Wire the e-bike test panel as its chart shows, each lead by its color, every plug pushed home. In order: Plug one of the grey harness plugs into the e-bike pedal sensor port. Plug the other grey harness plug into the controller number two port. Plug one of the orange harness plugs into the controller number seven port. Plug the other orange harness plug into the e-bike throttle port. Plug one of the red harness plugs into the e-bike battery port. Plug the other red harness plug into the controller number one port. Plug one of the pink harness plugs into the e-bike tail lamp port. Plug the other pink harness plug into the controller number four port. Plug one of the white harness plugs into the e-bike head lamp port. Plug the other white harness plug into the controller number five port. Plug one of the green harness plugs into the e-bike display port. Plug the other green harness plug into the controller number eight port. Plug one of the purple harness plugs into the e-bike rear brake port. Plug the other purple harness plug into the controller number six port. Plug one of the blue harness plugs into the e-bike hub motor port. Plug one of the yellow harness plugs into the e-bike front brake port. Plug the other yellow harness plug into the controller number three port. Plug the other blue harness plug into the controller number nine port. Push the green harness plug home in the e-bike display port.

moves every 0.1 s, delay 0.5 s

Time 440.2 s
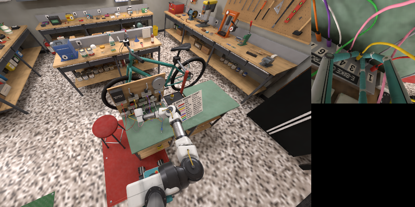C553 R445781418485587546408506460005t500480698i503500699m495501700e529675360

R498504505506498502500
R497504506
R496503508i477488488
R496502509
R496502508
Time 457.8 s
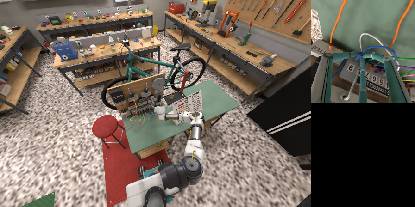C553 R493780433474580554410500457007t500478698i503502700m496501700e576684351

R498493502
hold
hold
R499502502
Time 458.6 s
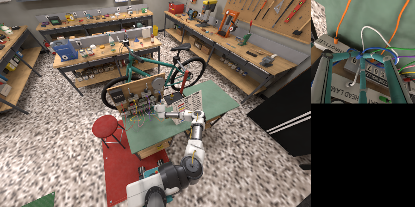C553 R492773434474580554410500457007t500478698i503502700m496501700e578680351

R499517504
R499519503499499499500
R499518502
R499516501
R499512501
hold
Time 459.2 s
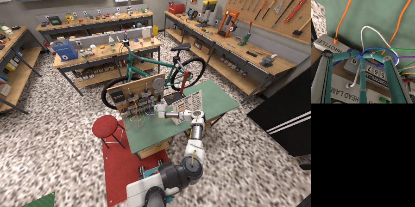C553 R492774435474581553410500456007t500478698i503502700m496501700e576680352

hold
hold
hold
hold
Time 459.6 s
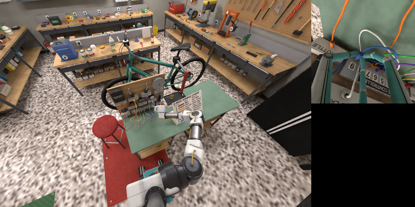C553 R493780435474581552410500456007t500478698i503502700m496501700e575682352

hold
R498504501
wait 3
R499502504t500518494i473485485m528485485
R498502505t500520494i471484484m529484484
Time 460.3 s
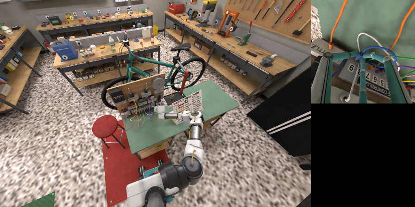C553 R492781435474581553410500456007t500478698i503502700m496501700e575683352

R497502507m530484484
R496503508
R495502511
R495502512i471483483m530484483
R494502512
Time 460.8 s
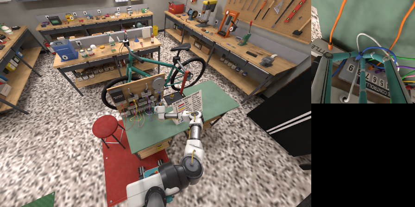C553 R492781435474581553410500456006t500479698i503502700m496501700e574683352

R494502512
R494501513t500523492i467481480m533482480
R493501514t500526490i463479477m536480477
R493501514t500529489i460478474m540478474
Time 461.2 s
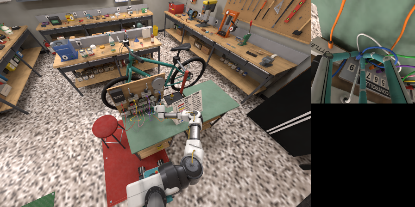C553 R491780438474581552410500456006t500479698i503501700m496501700e572683353

R492500515m539478475
R492500516
R491501517
R493501513
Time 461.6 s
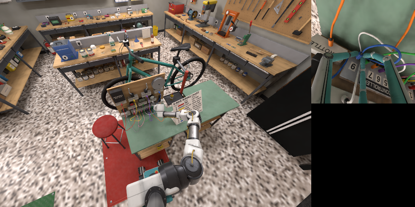C553 R490781441474581552410500456006t500479697i504501700m497501699e569683354

hold
R496501506
R497502504
R498502503
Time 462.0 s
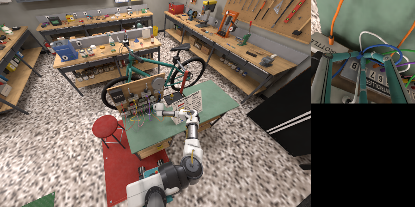C553 R489780443475581552410500456005t500480697i505501700m498501699e566683355

hold
hold
hold
Rt500496500i501502500m496502501
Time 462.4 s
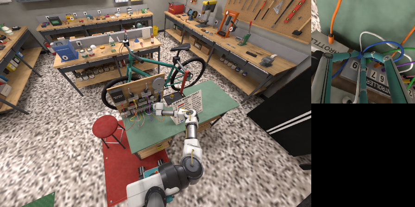C553 R489780444475582552410500456005t500480697i505502700m498502699e565683355

Rt500494500
Rt500493500
hold
Rt500500501i497503499
Rt500502501i495504499
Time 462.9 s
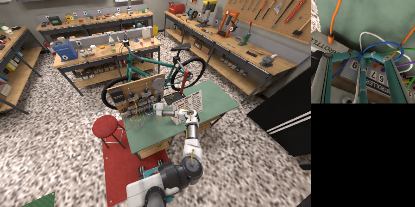C553 R489780443475581552410500456007t500479697i505502700m498502699e566683355

Rt500502500i494505499
Rt500501500i493504499
hold
Rt500501500i498500500
Ri500499500
